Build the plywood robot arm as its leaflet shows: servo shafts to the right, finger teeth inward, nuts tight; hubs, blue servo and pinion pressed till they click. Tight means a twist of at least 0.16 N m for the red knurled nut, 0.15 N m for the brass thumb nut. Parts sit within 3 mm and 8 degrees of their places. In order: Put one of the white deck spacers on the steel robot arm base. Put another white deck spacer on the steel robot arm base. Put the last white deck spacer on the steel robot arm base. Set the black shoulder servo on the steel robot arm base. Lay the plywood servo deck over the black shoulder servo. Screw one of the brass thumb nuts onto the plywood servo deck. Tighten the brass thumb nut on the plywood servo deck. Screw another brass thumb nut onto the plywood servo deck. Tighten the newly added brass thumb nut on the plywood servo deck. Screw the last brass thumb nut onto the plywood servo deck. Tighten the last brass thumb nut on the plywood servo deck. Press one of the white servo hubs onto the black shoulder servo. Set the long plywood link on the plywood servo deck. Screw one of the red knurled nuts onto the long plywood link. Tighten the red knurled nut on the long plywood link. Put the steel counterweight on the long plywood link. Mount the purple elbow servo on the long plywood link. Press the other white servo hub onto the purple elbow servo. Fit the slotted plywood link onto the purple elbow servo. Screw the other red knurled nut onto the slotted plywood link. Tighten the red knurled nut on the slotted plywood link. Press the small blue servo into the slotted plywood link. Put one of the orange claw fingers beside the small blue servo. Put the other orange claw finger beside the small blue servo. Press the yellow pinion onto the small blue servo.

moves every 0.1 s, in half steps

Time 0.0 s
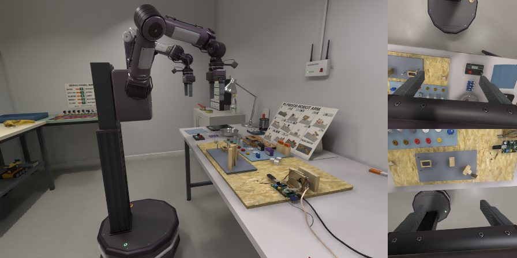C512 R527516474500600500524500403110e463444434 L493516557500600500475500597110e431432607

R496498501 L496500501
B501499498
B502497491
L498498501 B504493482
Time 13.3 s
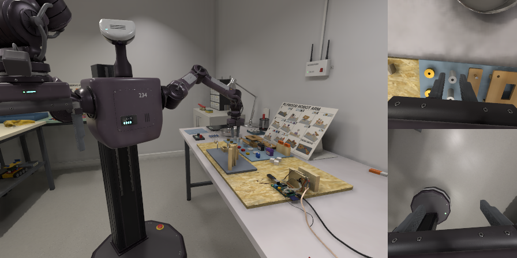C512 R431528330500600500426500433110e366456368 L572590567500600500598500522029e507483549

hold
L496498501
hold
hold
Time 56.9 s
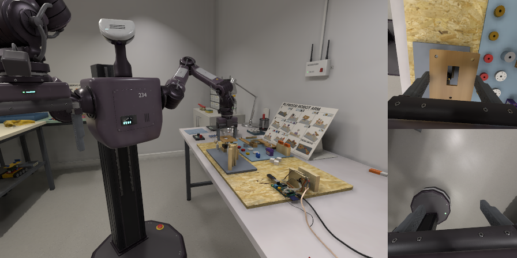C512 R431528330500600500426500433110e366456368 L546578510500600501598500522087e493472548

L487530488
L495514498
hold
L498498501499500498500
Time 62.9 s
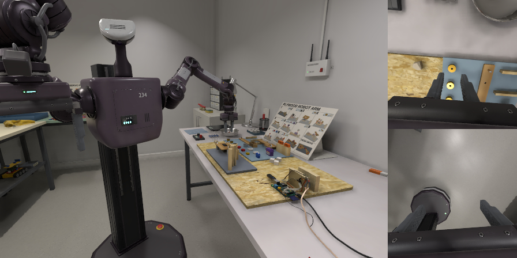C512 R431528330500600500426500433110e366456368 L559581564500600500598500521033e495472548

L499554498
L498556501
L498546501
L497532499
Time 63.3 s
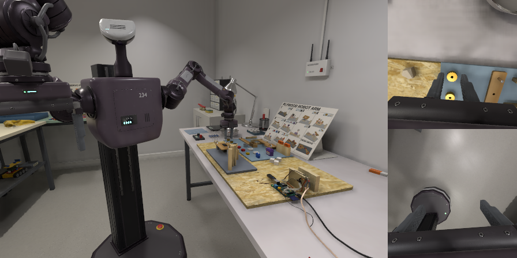C512 R431528330500600500426500433110e366456368 L560593564500600500598500521033e499478550

L497514499
hold
hold
L498498501500500500467
hold
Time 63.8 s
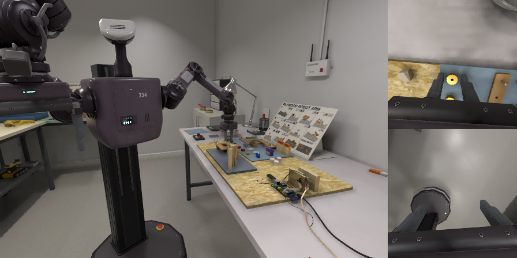C512 R431528330500600500426500433110e366456368 L560595564500600500598500521033e500479550

hold
hold
hold
hold
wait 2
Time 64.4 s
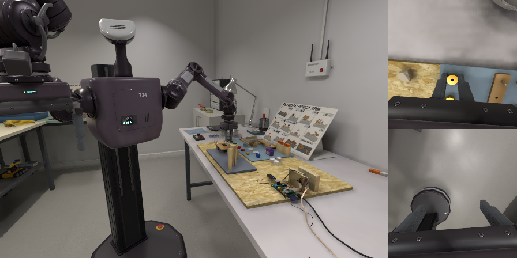C512 R431528330500600500426500433110e366456368 L560595564500600500598500521021e500479550

L497478497500496500500
L494458489500486500500
L488450462500458500500
L482450432499430498500
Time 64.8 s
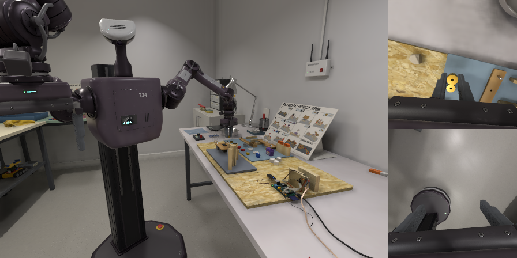C512 R431528330500600500426500433110e366456368 L558587558500600500590500543021e496476550

L479456418500414500500
L478466415498408501500
L479476414498408501500
L478482415498406501500
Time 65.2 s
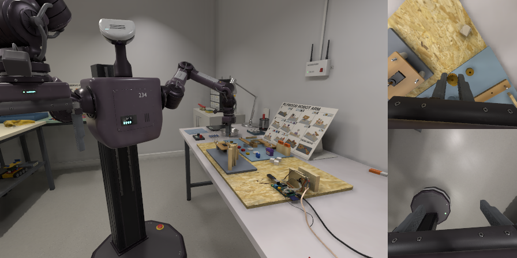C512 R431528330500600500426500433110e366456368 L554580539500600500542500591021e488478553

L478488415498406501500
L479496418500412500500
L483506434500428500500
L488512455498450501500
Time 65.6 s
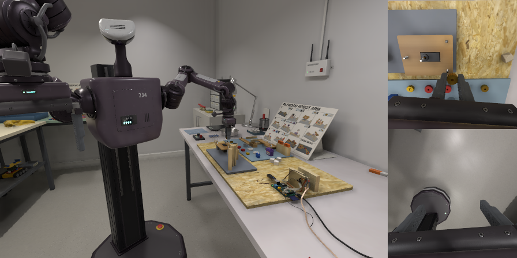C512 R431528330500600500426500433110e366456368 L551580523500600501484499599021e489483555

L494508477498474501500
hold
hold
hold
L496500501
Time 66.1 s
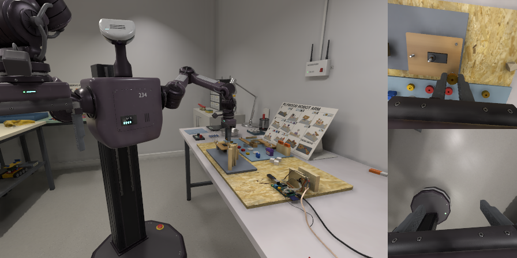C512 R431528330500600500426500433110e366456368 L550581521500600500477500597021e491484556

L496502501
L496502501
L498502501
L498502501
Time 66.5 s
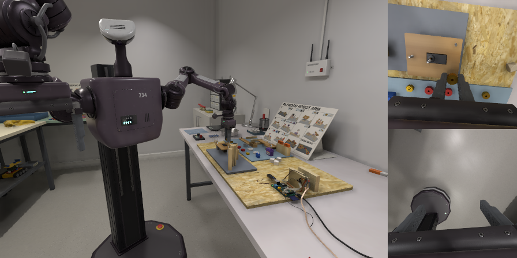C512 R431528330500600500426500433110e366456368 L550582522500600500477500597021e491484556

L498504501
L498504501
L498506501
L498508501
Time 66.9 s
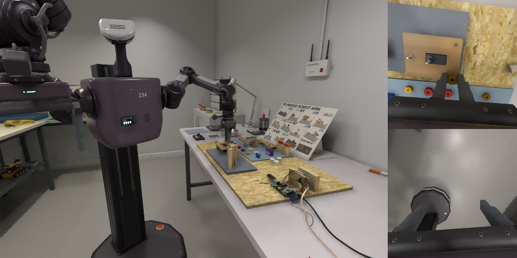C512 R431528330500600500426500433110e366456368 L550583522500600500477500597021e491485556

L498510501
L498510501500498500500
L498510501
L498498501
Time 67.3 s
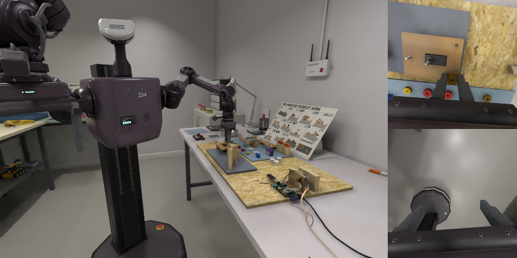C512 R431528330500600500426500433110e366456368 L550585522500600500476500597021e492485556

L498498501500502500500
hold
hold
hold
hold
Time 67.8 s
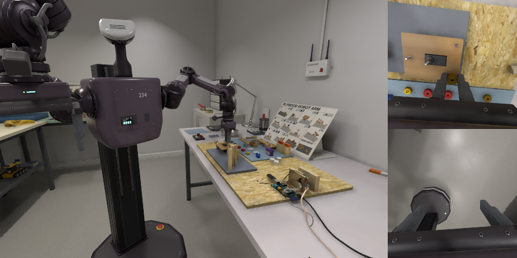C512 R431528330500600500426500433110e366456368 L550585522500600500477500597021e492485556

L498498501500544500500
L498498501500590500500
L498498501500606500500
L498498501500606500500
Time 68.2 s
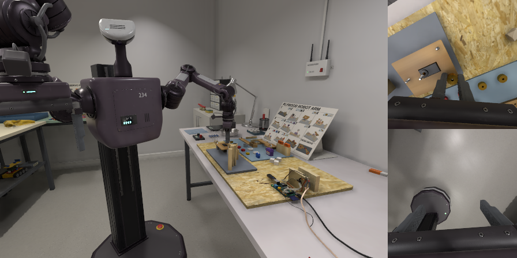C512 R431528330500600500426500433110e366456368 L550585521500600500540500592021e492482554

L498498501500606500500
L498498501500606500500
L498498501500608500500e504486492
L498498501500608500500
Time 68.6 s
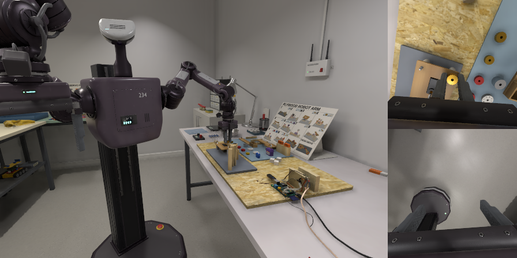C512 R431528330500600500426500433110e366456368 L550585521500600500594500534021e493477552

L498500501500606500500
L499500503500606500500
L499500503500608500500
L499500503500608500500
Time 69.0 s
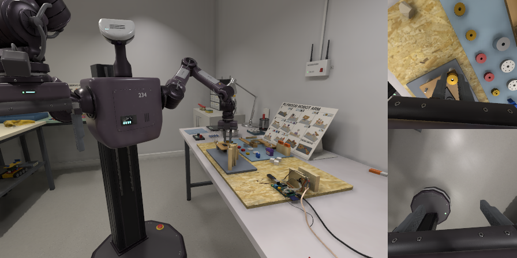C512 R431528330500600500426500433110e366456368 L550585521500600500589500455021e494473548

L499500503500606500500
L498500501500606500500
L500500500500608500500
L500500500500608500500
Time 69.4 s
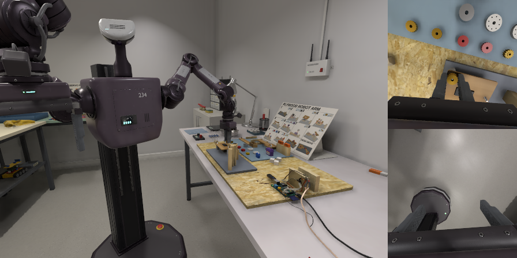C512 R431528330500600500426500433110e366456368 L550585521500600500528500404021e496468544

L500500500500606500500
L500500500500606500500
L500500500499608498500e507484483
L500500500499608498500
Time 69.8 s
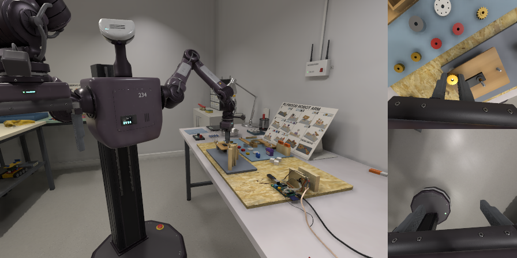C512 R431528330500600500426500433110e366456368 L550585522500600500450500414021e497463540

L500500500500606500500
L500500500500608500500
L500500500500608500500e508486480
L500500500500606500500e501498496
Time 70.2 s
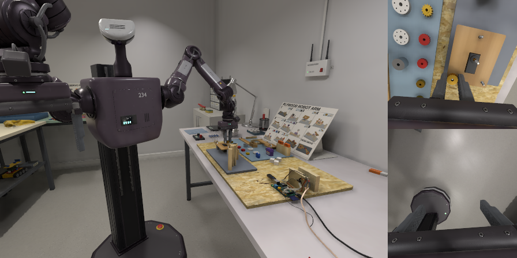C512 R431528330500600500426500433110e366456368 L550585522500600500403500477021e499459535

L498500501500606500500
L498500501500600500510
L498500501500562500507
L498500501500522500500
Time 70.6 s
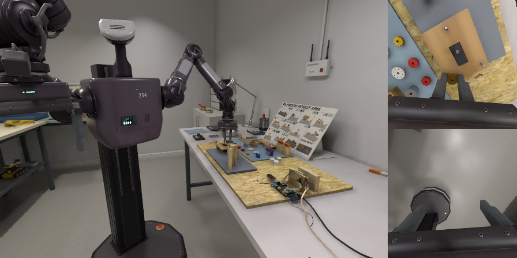C512 R431528330500600500426500433110e366456368 L550585522500600500406500535021e500457531

hold
L498500501
hold
L498498501500492500500
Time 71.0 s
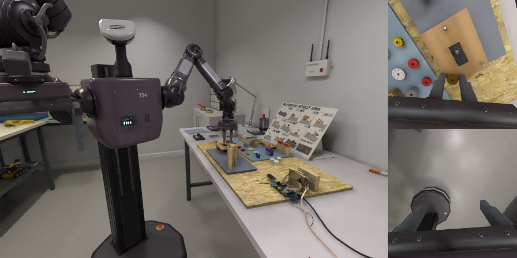C512 R431528330500600500426500433110e366456368 L550585522500600500406500534028e500457531

L498498501500454500500
L498498501500414500500
L498500501499396498500e489522534
L498498501499392498500
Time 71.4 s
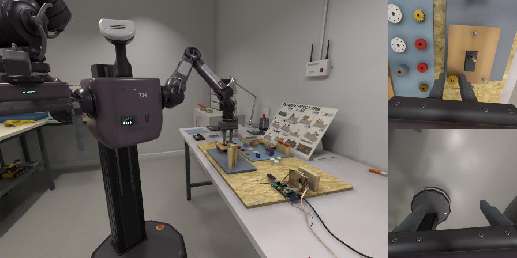C512 R431528330500600500426500433110e366456368 L550585521500600500404500471028e499460536

L498498501500392500500
L498498501500394500500
L498498501500394500500
L498498501500392500500
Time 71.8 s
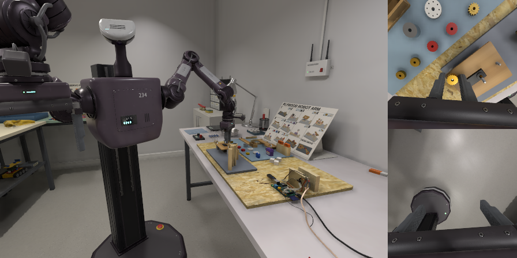C512 R431528330500600500426500433110e366456368 L550585522500600500455500411028e497465541

L498500501500392500500
L498500501499394498500
L498498501499394498500
L498498501500392500500e495526521
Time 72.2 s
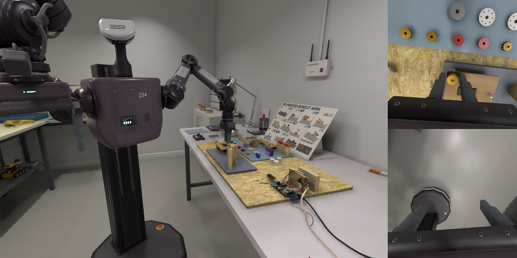C512 R431528330500600500426500433110e366456368 L550585522500600500535500406028e495469546

L498498501500392500500
L498498501500394500500
L498498501500392500500
L498498501500392500500
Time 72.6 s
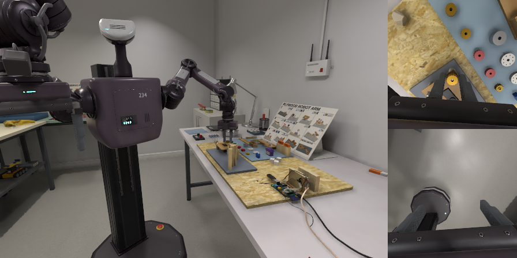C512 R431528330500600500426500433110e366456368 L550585522500600500592500462028e493474550

L498498501500394500500
L498498501500394500500
L498498501500392500500e499526515
L498500501500392500500
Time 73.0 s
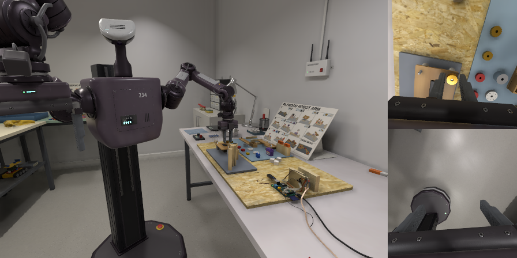C512 R431528330500600500426500433110e366456368 L550585522500600500591500541028e492479553

L498500501500394500500
L498498501500394500500
L498498501500392500500
L498498501499392498500
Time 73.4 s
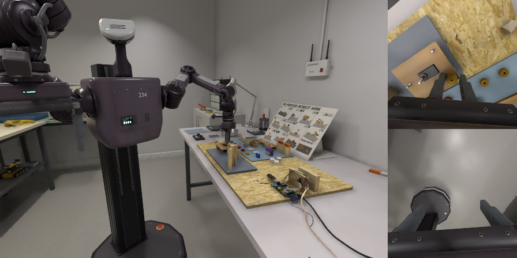C512 R431528330500600500426500433110e366456368 L550585522500600500532500595028e492483555

L498498501499392498500e495524510
L498498501498400501500
L498498501498440501500
L497498499500480500500
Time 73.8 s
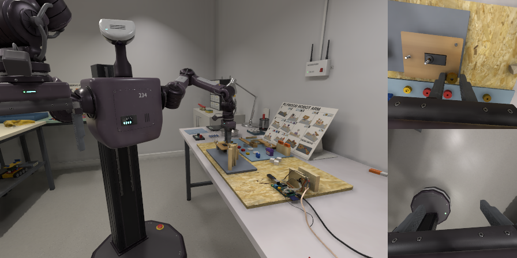C512 R431528330500600500426500433110e366456368 L550585522500600500475500597028e491487556

hold
L496498499500500500472
hold
L498500501
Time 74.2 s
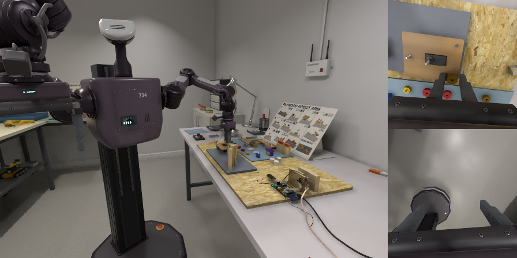C512 R431528330500600500426500433110e366456368 L550584522500600500475500597028e491487556

hold
hold
hold
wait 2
L499498503500546500500
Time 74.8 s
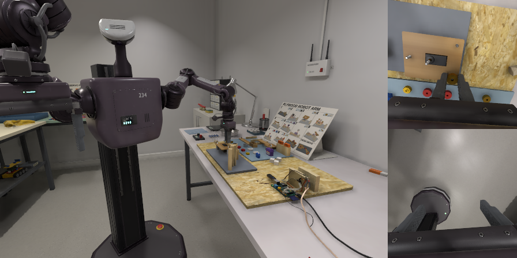C512 R431528330500600500426500433110e366456368 L550585521500600500479500598021e491487556

L499498503500592500500
L499498503502606499500
L499498503502606499500e502486495
L499498503500608500500
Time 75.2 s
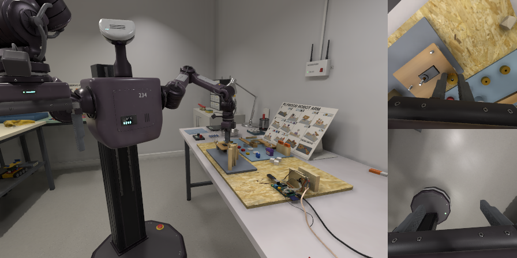C512 R431528330500600500426500433110e366456368 L550585522500600500556500583021e492483555

L499498503500608500500
L498498501502606499500
L498498501502606499500
L498498501500608500500
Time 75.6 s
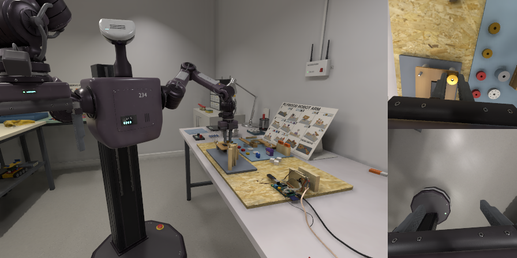C512 R431528330500600500426500433110e366456368 L550585522500600500599500516021e493479552

L499498503500608500500
L499498503500606500500
L499498503500606500500e505484490
L499498503500608500500
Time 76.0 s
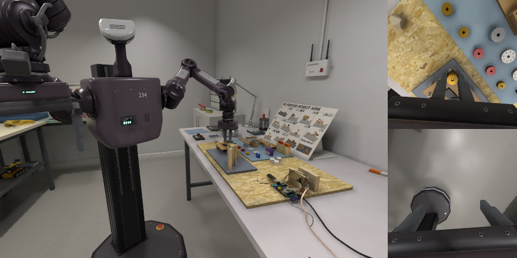C512 R431528330500600500426500433110e366456368 L550585522500600500579500439021e494474550

L498498501500608500500
L498498501500606500500
L498498501500606500500
L499498503500608500500
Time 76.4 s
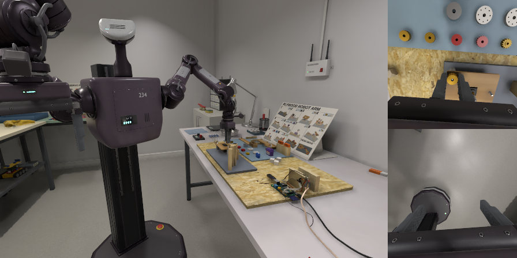C512 R431528330500600500426500433110e366456368 L550585522500600500510500400021e495469546

L499498503500608500500
L499498503499606498500
L498498501499606498500e505484483
L498498501500608500500
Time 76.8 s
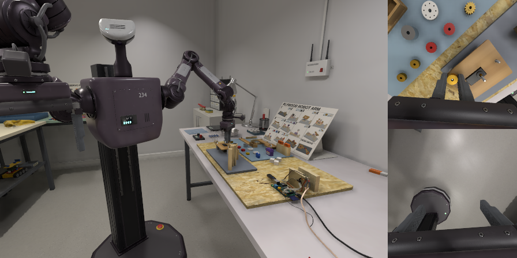C512 R431528330500600500426500433110e366456368 L550585522500600500434500425021e496465541

L498498501500608500500
L499498503502608499500
L499498503502608499500
L499498503500608500500
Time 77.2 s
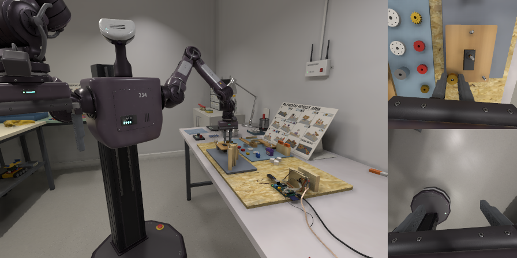C512 R431528330500600500426500433110e366456368 L550585522500600500400500498021e499460536

L498498501500600500510
L498498501500560500507
L498498501500520500500
hold
